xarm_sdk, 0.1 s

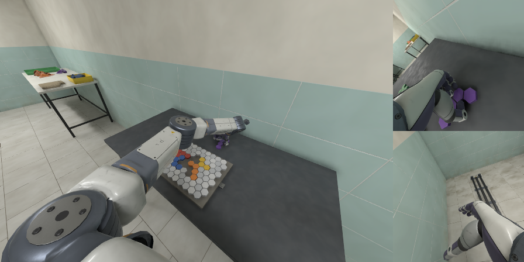R 369 -506 289, 77 -7 -64, -35 -87 -33, 96, tips 15 -12 123, 21 106 124, 4 106 125, -13 107 122, -28 104 102. L 736 317 0, 0 0 -100, -35 -94 0, 18, tips 17 -23 107, 17 -69 108, 6 -43 74, -10 -40 66, -22 -39 60. Base. Head 37 35. Camera 120 53 551, 65 49 -58, 60 -80 0
right.set_servo_cartesian([368.8, -505.9, 288.9, -152.4, -44.0, -41.9])
right.set_gripper_position(850)
right.move_thumb(14.9, -12.0, 123.1)
right.move_index(21.1, 105.6, 124.2)
right.move_middle(3.9, 106.3, 125.3)
right.move_ring(-12.6, 106.7, 121.6)
right.move_little(-28.1, 104.4, 102.2)
left.set_servo_cartesian([736.4, 316.7, -0.1, 179.9, -0.3, -20.6])
left.set_gripper_position(158)
left.move_thumb(16.8, -23.4, 106.8)
left.move_index(16.9, -69.3, 108.1)
left.move_middle(6.4, -43.3, 73.9)
left.move_ring(-10.3, -40.0, 65.8)
left.move_little(-21.6, -38.7, 59.7)
base.move(0.0, 0.0, 0.0)
head.move(37.1, 35.5)

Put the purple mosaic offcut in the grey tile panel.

left.set_servo_cartesian([736.4, 316.8, 0.0, 179.9, -0.3, -20.6])
left.set_gripper_position(124)
left.move_thumb(16.8, -25.4, 106.8)
left.move_index(17.7, -64.5, 108.1)
left.move_middle(6.5, -43.4, 73.6)
left.move_ring(-10.3, -40.0, 65.4)
left.move_little(-21.4, -38.7, 59.8)
base.move(0.0, -0.1, 0.0)
